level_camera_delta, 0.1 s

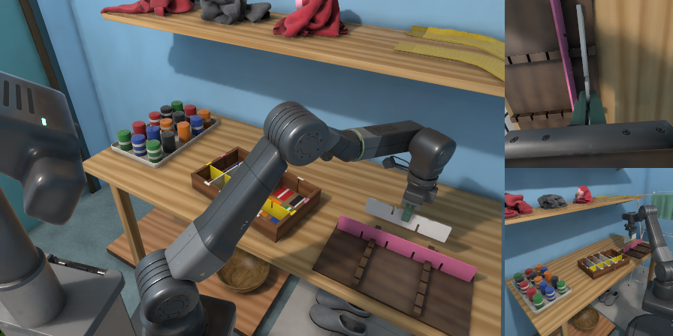R 431 652 660, 0 100 0, 54 0 84, 3. Base. Camera 768, 0 60 80, 100 -1 0

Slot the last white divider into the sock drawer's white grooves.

R458481517501518500497 B500500500
